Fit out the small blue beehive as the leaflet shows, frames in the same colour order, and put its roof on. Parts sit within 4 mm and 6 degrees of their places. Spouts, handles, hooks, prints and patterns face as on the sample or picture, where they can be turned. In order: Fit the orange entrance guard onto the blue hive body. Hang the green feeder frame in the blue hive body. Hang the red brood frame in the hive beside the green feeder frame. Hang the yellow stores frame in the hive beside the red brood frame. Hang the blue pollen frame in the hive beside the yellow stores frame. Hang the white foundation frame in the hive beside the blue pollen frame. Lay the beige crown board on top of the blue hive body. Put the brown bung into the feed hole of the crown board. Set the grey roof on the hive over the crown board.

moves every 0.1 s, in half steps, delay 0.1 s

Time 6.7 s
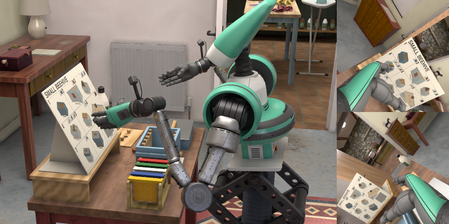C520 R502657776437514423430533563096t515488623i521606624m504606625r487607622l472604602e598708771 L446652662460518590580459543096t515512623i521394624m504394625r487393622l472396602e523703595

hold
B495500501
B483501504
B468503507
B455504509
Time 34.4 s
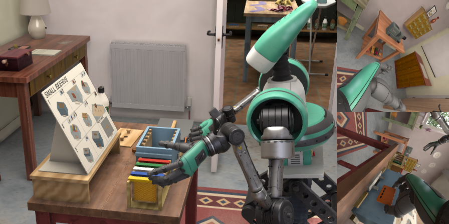C520 R518713720408537511489501401033t516514624i515578625m506545563r490543556l478542551e622669792 L493652559407517531522459589096t515512623i521394624m504394625r487393622l472396602e583708580

R476512463501508506500
R486506481
R495502492500502500500
R498500499500502500500
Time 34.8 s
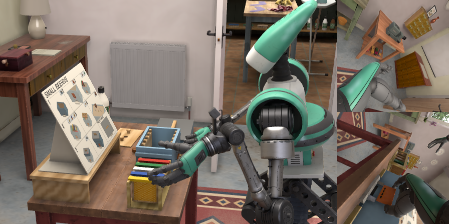C520 R514716714407534515484501401033t516514624i515578625m506545563r490543556l478542551e618676790 L492652559407517531522459589096t515512623i521394624m504394625r487393622l472396602e583708580

hold
hold
hold
R500500500501498503500t499514498
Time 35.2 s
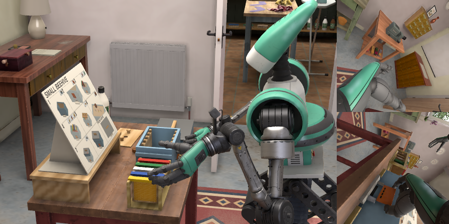C520 R513716713407534516483501401033t516514624i515578625m506545563r490543556l478542551e618677789 L493652559407517531522459589096t515512623i521394624m504394625r487393622l472396602e583708580

R500500500501498506500
R500500500502500508500
R500500500502500508500
R500500500502498508500
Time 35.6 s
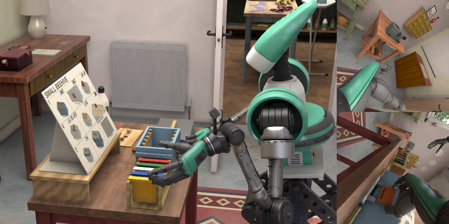C520 R513716713406529516483501401033t514514624i515578625m506545563r490543556l478542551e619679788 L493652559407517531522459589096t515512623i521394624m504394625r487393622l472396602e583708580

R500500500502498508500
R499502502502500508500
R497504501501500506500
R500510500
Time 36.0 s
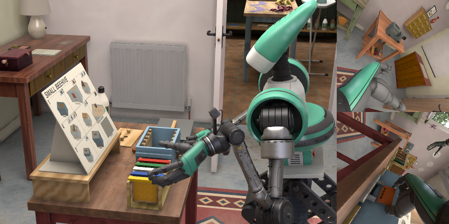C520 R513716714404524516484501401033t514514624i515578625m506545563r490543556l478542551e621681787 L493652559407517531522459589096t515512623i521394624m504394625r487393622l472396602e583708580

R500514500
R500512500
Rt502514498
hold
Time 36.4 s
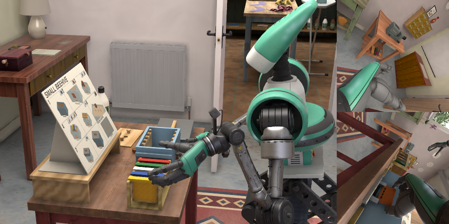C520 R513718714404523516484501401033t514514624i515578625m506545563r490543556l478542551e622683786 L493652559407517531522459589096t515512623i521394624m504394625r487393622l472396602e583708580

hold
hold
R500510500498500496500t501511499i501489499
R500520500496500495500t501508499i501492499
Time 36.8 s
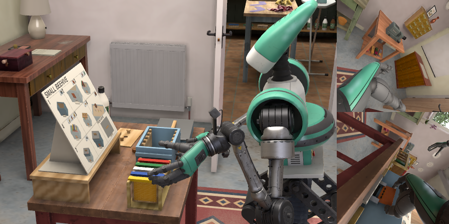C520 R513718714404523516484501401033t515513624i515578625m506545563r490543556l478542551e622683786 L493652559407517531522459589096t515512623i521394624m504394625r487393622l472396602e583708580

R502524501496498495500t502507500i501493500l500500501
R502526501496500495500t504506500i502494500m500500502r500500501l501499501
R502518501498500496500t505505500i501495499m500499503r500499502l501499502
Ri501495499m500499503r500499503l501499502
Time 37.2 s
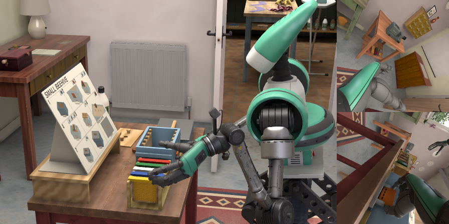C520 R512723714405527515484499401033t515513624i515578626m506545564r490543557l478541551e623685784 L492652559407517531522459589096t515512623i521394624m504394625r487393622l472396602e583709580

Rt501504500i500497500m500499503l500499502
Rt500504500i500497500r500500502l500499502
Rm500500502
Rt499500500i500501500m500500503r500500502l500500502
Rt499495500i500507500m500500505r500498503l500500502
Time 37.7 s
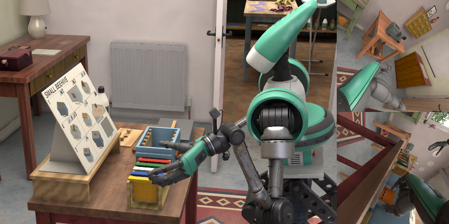C520 R513723714405527515485499401026t516518624i515573625m506544567r490542560l478540554e623685784 L493652559407517531522459589096t515512623i521394624m504394625r487393622l472396602e583708580

Rt500492500i500510500m500500506r500498504
Rt500492500i500510500r500499505l500500502
Ri500505500r500500502
Rt500498500r500500502l500500502
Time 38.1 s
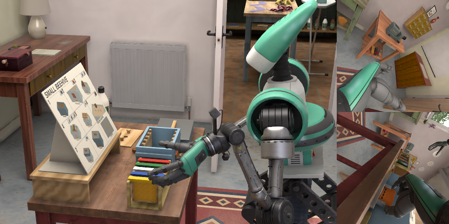C520 R513723714405527515485499401037t515511624i515583625m506544574r490540564l478540556e623685784 L493652559407517531522459589096t515512623i521394624m504394625r487393622l472396602e583708580

Rr500500501
R503498499l501499502
R514488497
R526474493
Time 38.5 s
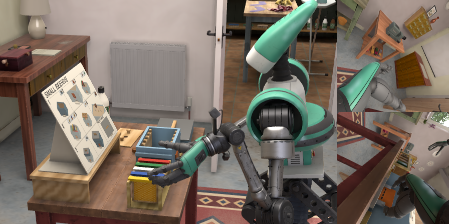C520 R513723714405527515485499401040t515509624i515584625m506544574r490540566l479539559e623685784 L492652559407517531522459589096t515512623i521394624m504394625r487393622l472396602e583708580

R530456493
R527446496
R517450496
R507462497
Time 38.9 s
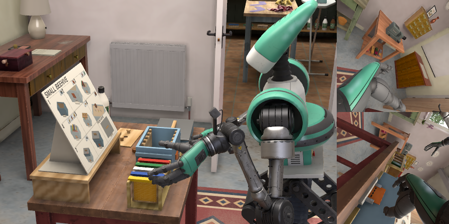C520 R519713713405527514485499401040t515509624i515584625m506544574r490540566l479539559e625678788 L493652559407517531522459589096t515512623i521394624m504394625r487393622l472396602e583708580

R503478499
hold
hold
hold
R493480496498500499500t500505500i500494500
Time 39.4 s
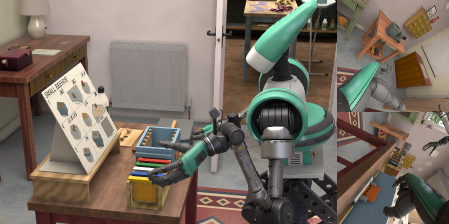C520 R520709713405527514485499401040t515509624i515584625m506544574r490540566l479539559e625674790 L493652559407517531522459589096t515512623i521394624m504394625r487393622l472396602e583709580

R486460489498500496500t500511500i500488500
R472454473498502489500t500511500i500488500
R458458454497502482500t500510500i500488500
R449468431495500475500t500509500i500495500
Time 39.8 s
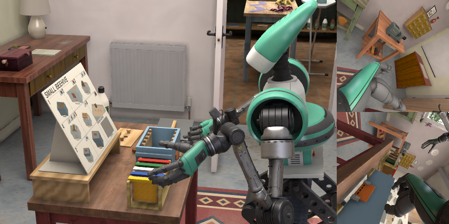C520 R517703710406531515484498401026t515517624i515574625m506544574r490540566l479539559e618673791 L493652559407517531522459589096t515512623i521394624m504394625r487393622l472396602e583708580

R447480416493500470500t500508500i500495500
R447486409494500465500t500501499i500497499r500500499
R450490408494500465500t500500499i500495499m500500498r500501498l500500499
R447492409493500467500t500499500i499500500m499500500r499500500l500500501
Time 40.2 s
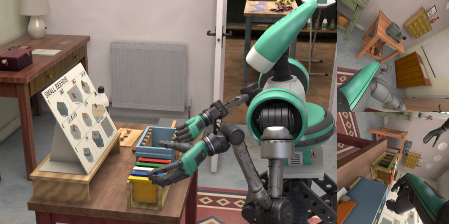C520 R506699693415551513484499401014t515526624i515567625m506544574r490540566l479539559e592681783 L492652559407517531522459589096t515512623i521394624m504394625r487393622l472396602e583708580

R446492410493500467500t500503500i500499500m500500499r500500499l500500499
R445492412494500468500m500500499r500500499l500500499e398484418
R444494417493500470500m500500498r500501498l500500498
R452500426493500474500t500499500i500501500m500500501r500500501l500500501
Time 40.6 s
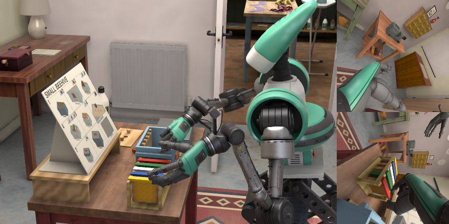C520 R495698673430571511484500401013t515527624i515566625m506544573r490540565l479539559e567681765 L493652559407517531522459589096t515512623i521394624m504394625r487393622l472396602e583708580

R461506442494500480500t500501500i500499500m500500501r500500501l501500500
R475514465496500488500m500500499r500500499
R486520484497500493500i500499500l500500498
R494518494t500500501i500501501m500500502r500500501l500500501
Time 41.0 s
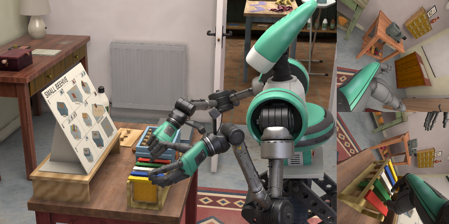C520 R487700660442581509484499401011t515528624i515565625m506544573r490540565l479539559e556678751 L492652559407517531522459589096t515512623i521394624m504394625r487393622l472396602e583708580

R497508498498500499500t500501500i500499500m500500502r500500501l500500501
R498502499t500499500i500501500m500500502r500500502l500500502
R500500500
Ri499501500
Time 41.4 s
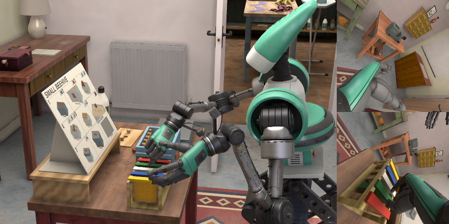C520 R486702659444582508484499401011t515528624i516565625m506544574r490540565l479539559e556679750 L493652559407517531522459589096t515512623i521394624m504394625r487393622l472396602e583708580

hold
hold
R503508502
R507516504
R507518504
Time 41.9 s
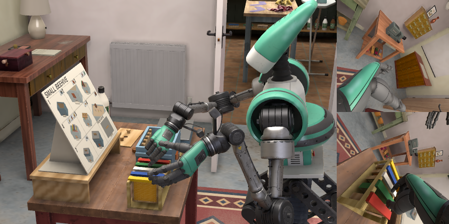C520 R486704659444582508484499401012t515527624i515566625m506544574r490540566l478539560e557680750 L492652559407517531522459589096t515512623i521394624m504394625r487393622l472396602e583708580

R503516502
R502512501t501499501
Rt501498501
Rt501497501
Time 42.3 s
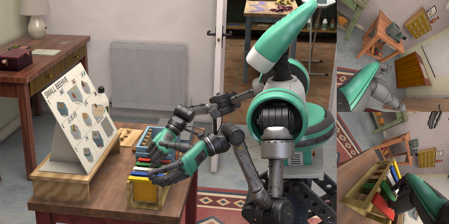C520 R487706659443582508484499401009t514530624i515565625m506544574r490540566l478539560e558681751 L493652559407517531522459589096t515512623i521394624m504394625r487393622l472396602e583708580

Rt501496501
Rt501500501i500499501
Rt501503501i500497501
Rt501504500i501496500
Rt501501500i501497500
Rt501504498i501493498l500500499
Rt501509497i501489497m500500497r500500497l501500497
R500498500t502512497i502487496
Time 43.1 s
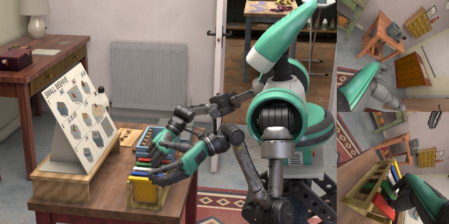C520 R487706659444582508484499401006t514532624i515563626m506544574r490540566l478539559e558681751 L493652559407517531522459589096t515512623i521394624m504394625r487393622l472396602e583709580

R500476500m500500497r500500497
R498448499t501510498i501490497m500500497r500500497l501500497
R498424499t500508497i501491497m500500497
R503410499t500507498i501492498m500500497r500500497
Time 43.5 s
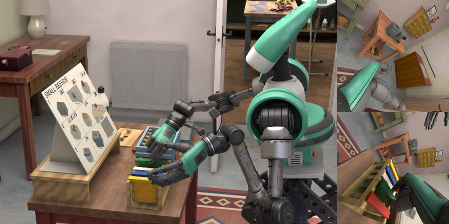C520 R487700659444582508484499401006t515532625i515563626m507544570r490540562l479539556e557679751 L492652559407517531522459589096t515512623i521394624m504394625r487393622l472396602e583709580

R503404507t500509497i501491497m500500497r500500497l500500498
R502406516t500510497i501490497m500500497
R502412534t501511497i502489497m500500497r500501497l500501498
R503418554t501512497m500500497
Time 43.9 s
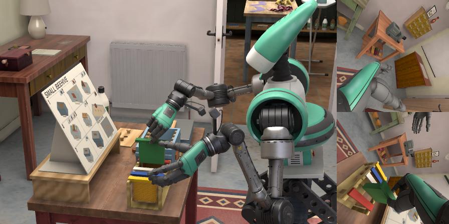C520 R487680662444582508484499401006t515532624i515562625m507544566r490540559l479539553e553671751 L492652559407517531522459589096t515512623i521394624m504394625r487393622l472396602e583708580

R505430574l500501499
R506442587m500501498r499501499l500501499
R507456597i501488496
R505470599e539488561
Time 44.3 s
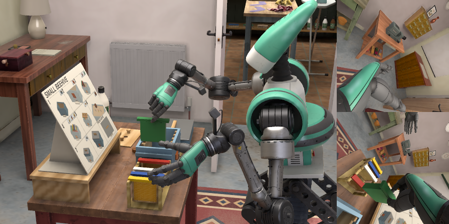C520 R488666678443582508484499401006t515533624i516563626m507545563r490541557l479541552e555665760 L492652559407517531522459589096t515512623i521394624m504394625r487393622l472396602e583709580

R504500590500502500500r500501499l500501499
R503526576
R504550553
R503562533
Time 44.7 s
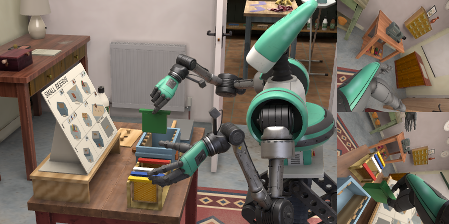C520 R489668697443582508483498401006t515532624i515562625m507545563r490542556l478542551e565666772 L493652559407517531522459589096t515512623i521394624m504394625r487393622l472396602e583708580

R502556516
R501542506
R500524500
R500510500
